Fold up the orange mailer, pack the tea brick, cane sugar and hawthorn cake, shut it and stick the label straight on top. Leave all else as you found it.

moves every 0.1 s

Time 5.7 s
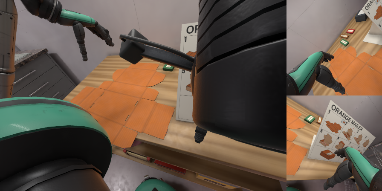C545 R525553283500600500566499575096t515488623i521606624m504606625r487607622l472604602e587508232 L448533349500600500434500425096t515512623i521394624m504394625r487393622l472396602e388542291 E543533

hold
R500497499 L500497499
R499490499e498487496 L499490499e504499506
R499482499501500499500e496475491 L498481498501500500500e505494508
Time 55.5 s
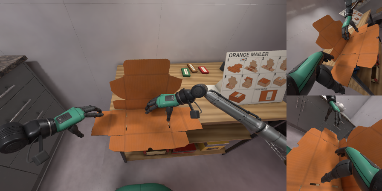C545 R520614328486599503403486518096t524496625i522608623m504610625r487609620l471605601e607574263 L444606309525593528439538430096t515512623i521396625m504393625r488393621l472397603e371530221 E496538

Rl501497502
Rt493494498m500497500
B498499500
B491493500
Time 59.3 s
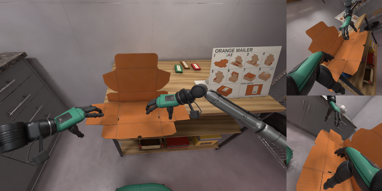C545 R520613328486599503403486518096t515488623i522606624m504606625r487607621l472601604e607573263 L444606309525593528439538430096t515512623i521396625m504393625r488393621l472397603e372527224 E496538

R499500502t500507501i499494501m500498500r500497500l500497502 L501502500500499500500t500492502i500502501m500503500r500504500l500502501e500502499
R492502512500498495500t500512501i499487501m500492500r500491500l500492504 L507513494502496499500t500487502i500508501m500508500r500509500l500506503e499513497
R483505522499495490500t500516501i500484501m500488500r500487500l500489505 L515526486504493498500t500484501i500512500m500512500r500513500l500510505e498529496
R477506528499493487500t500513500i500486500m500488500r500487500l500490503 L525534480507491495500t500488500i500511500m500512500r500513500l500511504
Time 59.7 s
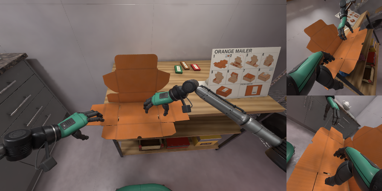C545 R516616334495600501401495514078t515501624i521592625m504597625r487597621l472592608e600575270 L446613307523592531443539427079t515498625i521406626m504403625r488404621l472406607e371531223 E496538

R476508529498493487500t500513500i500487500m500488500r500487500l500489502 L535531478509490494500t500490500i500510500m500512500r500513500l500512503
R476504531499493487500t499514500i500487500m500488500r500487500l500488500 L542517483510491494500t500489500i500511500m500512500r500513500l500511501e508554492
R478506527500493487500t500509500i500488500m500488500r500487500l500490500 L543513488507491496500t500493500i500511500m500512500r500513500l500506500e513558493
R486503517500496492500t500506500i500495500m500488500r500488500l500496500 L544510494506492497500t500495500i500510500m500511500r500505500l500504500e520561493
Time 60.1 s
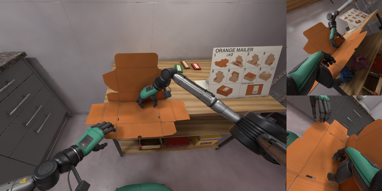C546 R507618346514599499401514503049t515515624i521576625m504583625r487581621l472578609e581573286 L464620300525586545458552426054t515488625i521419626m504417625r488420621l472418609e374554219 E496538

R495501506501499497500t500503500i500497500m500493500r500495500l500498500 L545510495506492497500t500497500i500505500m500505500r500504500l500503500e528562491
Rm500495500r500496500 L546510496507492497500t500497500i500503500m500504500e534560490
R501499499t500503500m500497500 L544509496506492497500t500497500e538554490
Rt500503500i500498500m500498500 L528505498504495498500t500497500i500503500e526533493
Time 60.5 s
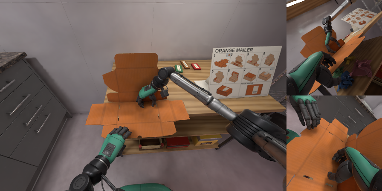C545 R506618346515599500401515503042t515518624i521575625m504576625r487575621l472577609e579572288 L482624300522580555469560426047t515484625i521423626m504423625r488422621l472421609e388580216 E496538

R500500501t500501500i500499500 L510501499502498499500t500499500i500501500
R500505500t500504500i500498500m500499500 Lt500499500
R499510500t500501500i500501500 Li500499500
R500513500t500499500i500501500 L500500500
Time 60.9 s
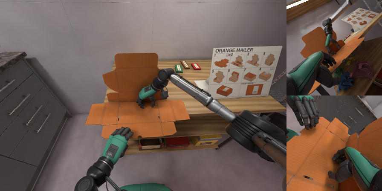C546 R506621347516599500401516504039t515521624i521574625m504575625r487575621l472577609e579573287 L483624300522580556470560426045t515483625i521424626m504423625r488422621l472421609e391583215 E496538

R500513500t500498500
R501511499t500499500
hold
Ri500504502m500503501
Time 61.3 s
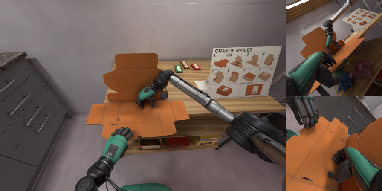C545 R506622347514599501401514504038t515519624i521571624m504572624r487575621l472577609e578574287 L483624300522580556470561426045t515483625i521424626m504423625r488422621l472421609e391583215 E496538

hold
R503510499499500498500i500505502m500504501
Ri500506502m500504501
Ri501507502 L500500502
L500501503
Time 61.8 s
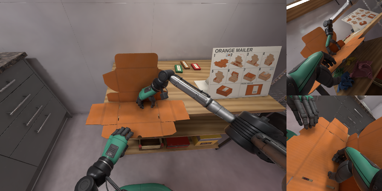C545 R506621347513599500401513504038t515519624i521571625m504574625r487575621l472577609e578574287 L483624300522580556470561426045t515483625i521424626m504423625r488422621l472421609e391583215 E496538

Ri501508501m500503501
Ri501509501
hold
Ri500509502
R502510499i500510502 L500500505
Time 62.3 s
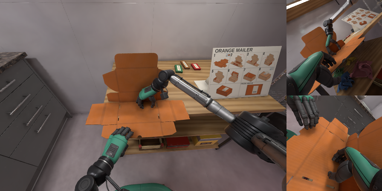C545 R506621347513599500401513504039t515519624i521572625m504575625r487575621l472577609e578574287 L483624300522580556470561426045t515483625i521424626m504423625r488422621l472421609e391583215 E496538

L500500514
Ri500511501m499502501 L501500522
Rm499501501 L501501525
Ri501511501 L501495520
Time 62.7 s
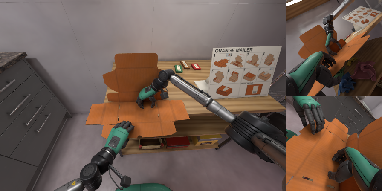C545 R506621347513599500401513504040t515519624i521572625m504575625r487575621l472577609e578574287 L483624309522580556470560426045t515483625i521424626m504423625r488422621l472421609e393585219 E496538

Ri501512501 L500482511
Rm500501501 L499473505e492491511
Ri501513501 L499470506
L499470510
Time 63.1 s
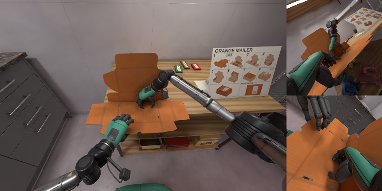C545 R506621347513599500401513504040t515519624i521572625m504575625r487575621l472577609e578574287 L483614312522580556470561426048t516487625i521424626m504423625r488422621l472421609e391583224 E496538

Ri501513501m500500501 L499472515t499496500
L499476520t498495499
Ri501514501 L498480525t498493499
L498485528t498491499
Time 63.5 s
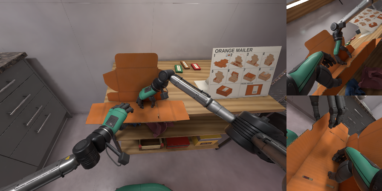C545 R506621347513599501401513504040t515519624i521573625m504576625r487575621l472577609e578574287 L483605319522580556470561426051t515489625i521424626m504423625r488422621l472421609e390581231 E496538

Ri501514501m500499501 L498491530t499489499
L498495526500499500500t499488499
L499497515t499487499e501498511
Ri501514501m500498501 Le499497505
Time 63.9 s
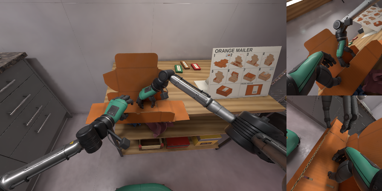C545 R506621347513599501401513504041t515519624i521574625m504576626r487575621l472577609e578574287 L483602328522580556470561426045t515484624i521424626m504423625r488422621l472421609e391581237 E496538

Ri501515501 Lt499490499
hold
L498504506
Rm500497500 L495507514499501500500
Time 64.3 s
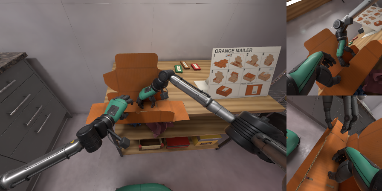C545 R506621348513599501401513504041t515519624i521574626m504575626r487575621l472577609e578574287 L482603329522580556470560426042t516480624i521424626m504423625r488422621l472421609e391581238 E496538

L494510520t498495499
Ri501514500 L495511522500501500500
Rm500500499 L497511520t497498499
Rm500501499 L498512515t497499500
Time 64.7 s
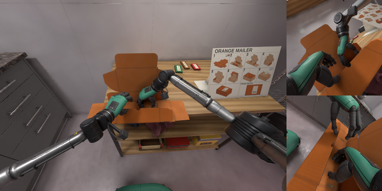C545 R506621347513599500401513504040t515519624i521575625m504573625r487575621l472577609e578574287 L481606337523580556469560426040t515478624i521424626m504423625r488422621l472421609e393581241 E496538

Rm500502500 L499511511t497501500
Ri500512501 L498511511500500501500t498501500
L498513511t498502500
Ri502511501
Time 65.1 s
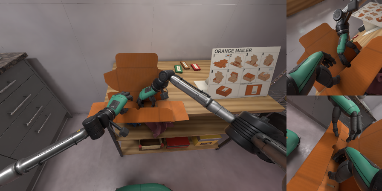C545 R506622348513599501401513504041t515519624i520576625m504574625r487575621l472577609e578574288 L481608340523580555469560426041t515479623i521424626m504423625r488422621l472421609e394582243 E496538

Ri502510501 Lt498503501
R500511499i503510502 Lt498504501
Ri503509502 Lt498505502
L498510506
Ri503509501 Lt498506502
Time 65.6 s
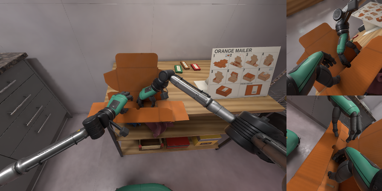C545 R506621348513599501401513504041t515519624i520576626m504574626r487575621l472577609e578574288 L481608340523580555469560426041t515480624i521424626m504423625r488422621l472421609e394582244 E496538

Lt498507501
Ri503509501
Ri503508501 Lt498508501
Lt498508501
Lt498509501
hold
Ri503507501 Lt498510501
hold
Lt498511501
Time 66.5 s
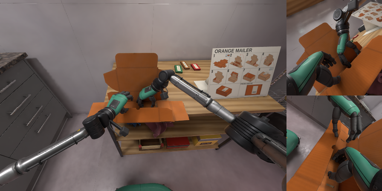C545 R506621348513599501401513504041t515519624i521575626m504574626r487575621l472577609e578574288 L481608340523580556469560427043t515481624i521424626m504423625r488422621l472421609e394582244 E496538

hold
Ri502506501 Lt498511500
Lt498512500
hold
Ri502506500 Lt498512500
Lt498512500
Lt498513500
Ri502505501
Lt498513501
hold
Lt498513501
hold
Ri502504502 Lt498514501
hold
hold
hold
Lt498515500
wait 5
Ri502504500 Lt498515499
Lt498516499
hold
hold
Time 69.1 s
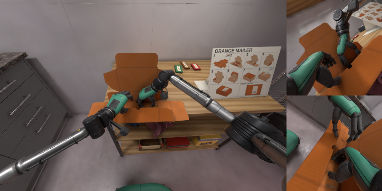C545 R506622348513599501401513504040t515519624i521575625m504574625r487575621l472577609e578574288 L481608340523580556469560427045t515483623i521424626m504423625r488422621l472421609e394582243 E496538

hold
Lt497514500
hold
hold
Lt497513501
hold
Ri502503502
Lt498512500
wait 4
Ri501504500
hold
Lt497513501
hold
hold
Lt498512501
hold
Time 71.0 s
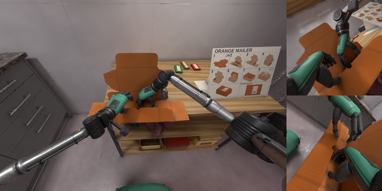C545 R506622348513599501401513504040t515519624i521574625m504575625r487575621l472577609e578574288 L481608340523580556469560427044t515482624i521424626m504423625r488422621l472421609e394582243 E496538

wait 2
Ri501504501
L498506498
L499498488t498513501
L500492478
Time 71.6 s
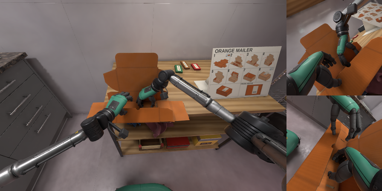C545 R506621347513599500401513504040t515519624i521574625m504574625r487575621l472577609e578574287 L481607337523580555469560426051t514490625i521424626m504423625r488422621l472421609e393582242 E496538

L501490471t499505500
L502494468t499499500e491496483
L503502468t500495500e492497482
L503506474t501491500
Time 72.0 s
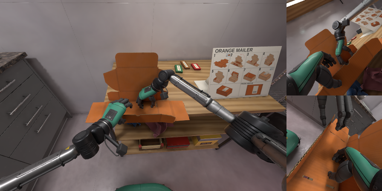C545 R506621347513599500401513504040t515519624i521574625m504574625r487575621l472577609e578574287 L482604322523580556469560427053t513492625i521424626m504423625r488422621l472421609e390580234 E496538

Ri501505501 L501504487t502491500
L500502497
L500501501
hold
hold
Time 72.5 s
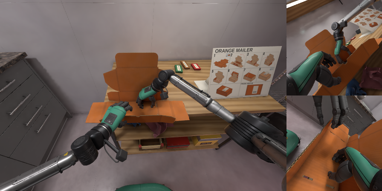C545 R506621347513599500401513504040t515519624i521574625m504574625r487575621l472577609e578574287 L482605320523580556469560426046t515484625i521424626m504423625r488422621l472421609e389580232 E496538

R502510498 L490500501496500493500
R502508498 L481500501492500487500
L477498499490500484500
Ri500505502 L478496496490501484500
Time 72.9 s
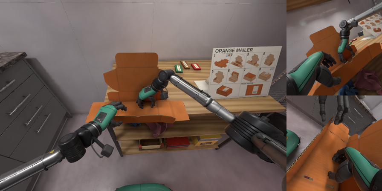C545 R506621347513599500401513504040t515519624i521574625m504574625r487575621l472577609e578574287 L475604319538580547480557420046t515484625i521424626m504423625r488422621l472421609e384573228 E496538

L480496493491501484500
L482496491491500485500
L483495489491500485500
Ri501506500 L484495488490501484500
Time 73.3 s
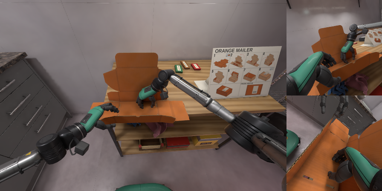C545 R506621347513599500401513504040t515519624i521574626m504575626r487575621l472577609e578574287 L468602315554575538490551414046t515484625i521424626m504423625r488422621l472421609e377562221 E496538

L486496487490501484500
L488497486491501484500
L489498484491501484500
L489499484490500485500
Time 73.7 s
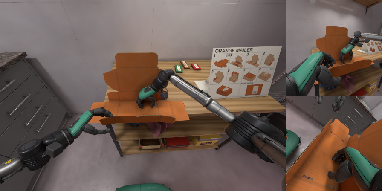C545 R506621347513599500401513504040t515519624i521574625m504575625r487575621l472577609e578574287 L462600307573563527501538407046t515484625i521424626m504423625r488422621l472421609e376556212 E496538

L488501484490500485500
L488504485491501484500
L487509487491501484500
L487513490490501485500
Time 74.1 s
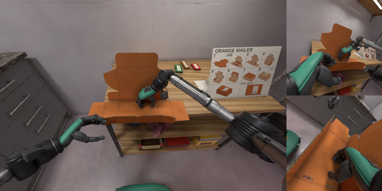C545 R506621347513599500401513504040t515519624i521574625m504575625r487575621l472577609e578574287 L457601301586547519508524403046t515484625i521424626m504423625r488422621l472421609e379557201 E496538

L489518496490500485500
L491521502491500485500e507518500
L492521506491501485500
L493520509491501486500
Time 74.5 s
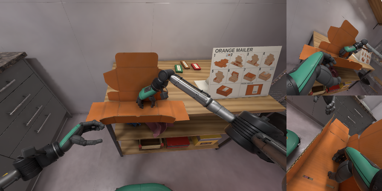C545 R506621347513599500401513504040t515519624i521574625m504575625r487575621l472577609e578574287 L454609301595528512510509401046t515484625i521424626m504423625r488422621l472421609e381563201 E496538

Rm500499499 L496512517494500491500
L500503524
L502499528
Rm500501501 L503499528
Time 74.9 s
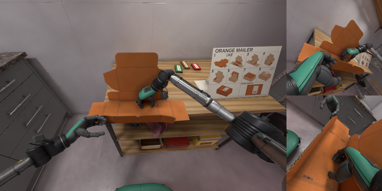C545 R506621347514599500401514504040t515519624i521574625m504574625r487575621l472577609e578574287 L454610311597523511510505401046t515484625i521424626m504423625r488422621l472421609e381568210 E496538

Rm500501501 L506500527
L511502525500499501500
L517503521t500499499
L521503516
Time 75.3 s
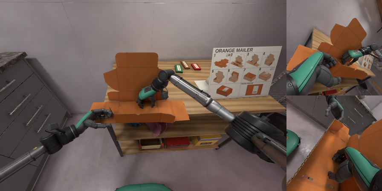C545 R506621347514599500401514504040t515519624i521574625m504574625r487575621l472577609e578574287 L460611320597523512511505401044t515483625i521425625m504423625r488422621l472421609e383573219 E496538

L525502511i500498500
L525501507i500497500
L517501503
Li500499500
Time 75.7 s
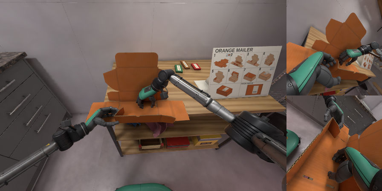C545 R506621347513599500401513504040t515519624i521574625m504574625r487575621l472577609e578574287 L468612323597523512511505401045t515483624i521423625m504423625r488422621l472421609e386577224 E496538

hold
L500500500
hold
hold
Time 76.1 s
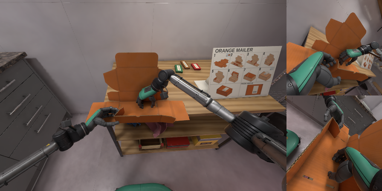C545 R506621347514599500401513504040t515519624i521574625m504574625r487575621l472577609e578574287 L468612323596523512511505401045t515483624i521422625m504423625r488422621l472421609e386576224 E496538

L503501502t500498500m500503500r500502500l500503500
L506501503t500492500m500509500r500508500l500508500
L509500503t500488500m500512500r500511500l500512500
Ri501506501 L510500503t500489500m500499500r500511500l500512500
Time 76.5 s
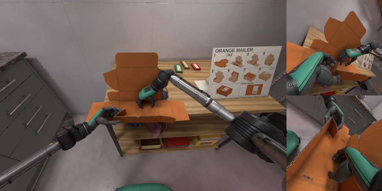C545 R506621347514599500401514504040t515519624i521574625m504574625r487575621l472577609e578574287 L471612324596523512511505401033t515475624i521422625m504432625r488431621l472430609e386577225 E496538

Rm500500499 L510501502t500490500r500511500
L509501501t500500499i500502500m500502500r500501500l500499500
L508501500t501494498i500506500m500508499
Rm500500501 L507501499t502487495i500510498m500511498
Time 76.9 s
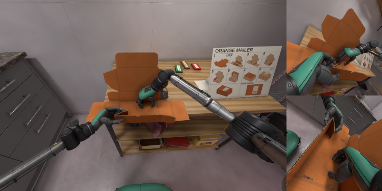C545 R506621347514599500401514504040t515519624i521574625m504574624r487575621l472577609e578574287 L474612324596523512511505401026t515470623i521426625m504433625r488434621l472432609e387579226 E496538

Rm500500501 L505501499t502484495i500511498m500508498r500502500l501500500
L504500499t501486496i500508498m501507498r500502500l500502500
Lt501492498i500505499m501507498l500503500
Li500504500m501507499r500502500l500503500
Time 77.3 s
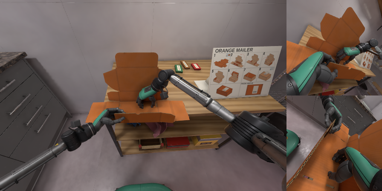C545 R506621347514599500401513504040t515519624i521574625m504574625r487575621l472577609e578574287 L476612323596524512511505401006t515459620i521436623m504439624r488435621l472434609e388579226 E496538

L500500501t500502502i500500501m500504500r500501500l500503500
Lt500504502i500499501l500503500
Lt500501501r500501500
Lt501498499
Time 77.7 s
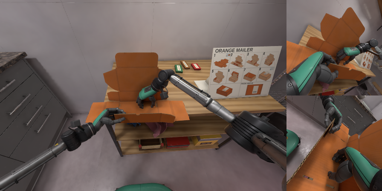C545 R506621347514599500401513504040t515519624i521574625m504574625r487575621l472577609e578574287 L475612323596523512511505401009t515462622i521435624m504441624r488437621l472437609e388579226 E496538

Lt501494499i500502500m500503500l500502500
Lt501496499m500502500
L501500501t500499500i500501500m500501500l501500500
L501500502t500502500i500498500m500499499r500499500l500498500
L499500503t500503500i500497500m500498499r500498500l500497500
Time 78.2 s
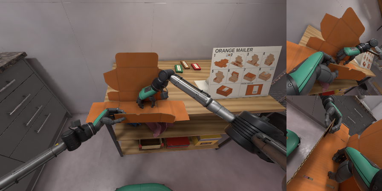C545 R506621347514599500401514504040t515519624i521574625m504574625r487575621l472577609e578574287 L476612323596524512511505401008t515462622i521437624m504441625r488437621l473438609e388579226 E496538

L496500504t500503500i500496500m500497500r500497500l500496500
L492500505t500503500i500496500m500497500r500496500l500496500
L488500505t500508500i500492500m500492500r500493500l500491500
L484500505t500516501i500487501m500485500r500489500l500488500
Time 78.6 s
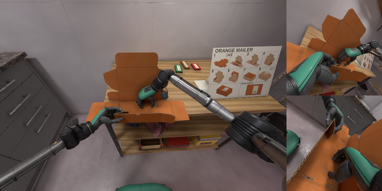C545 R506621347513599500401513504040t515519624i521575625m504574625r487575621l472577609e578574287 L472612325596523512511505401021t515469623i521431624m504435625r488433621l472432609e387578227 E496538

L481500504t500518501i500490501m500485500r500490500l500488500
L479500504t500515501i500495501
Ri500506501 L477500504t500505500m500498500e497496495
L476501503t500499500i500502500
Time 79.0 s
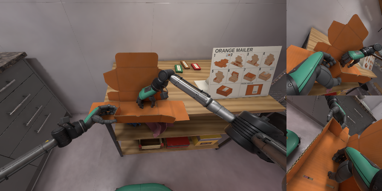C545 R506621347513599500401513504040t515519624i521574625m504574625r487575621l472577609e578574287 L464612326596524512511505401050t515486624i521422625m504421625r488423621l472421609e385576225 E496538

L475501502t500497500
L475500500
L473499503
L470498516
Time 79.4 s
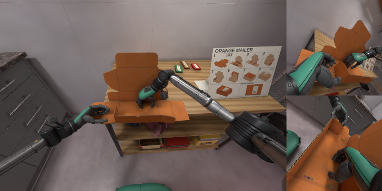C545 R506621347513599500401513504040t515519624i521574625m504574625r487575621l472577609e578574287 L452612326596524512511505401046t515484624i521423625m504423625r488423621l472420609e383573224 E496538

L468496530
L474496541
Ri501506501 L482498548
L489499551
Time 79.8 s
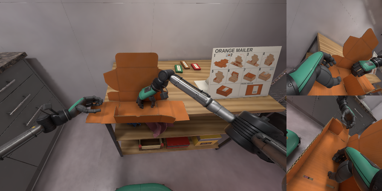C545 R506621347514599500401514504040t515519624i521574625m504574625r487575621l472577609e578574287 L442610339597523511510505401046t515484624i521423625m504423625r488423621l472420609e385573236 E496538

L493499551499499501500
Ri501506501 L495499549
L496499546500498501500
L501500545
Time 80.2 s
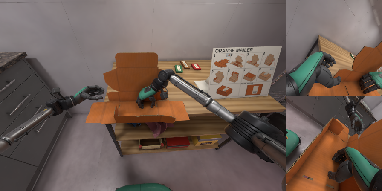C545 R506621347514599500401514504040t515519624i521574625m504574625r487575621l472577609e578574287 L439610360597523511510505401046t515484624i521423625m504423625r488423621l472420609e394575254 E496538

L508501542
Ri501506501 L522500531
L530501518
L521501508
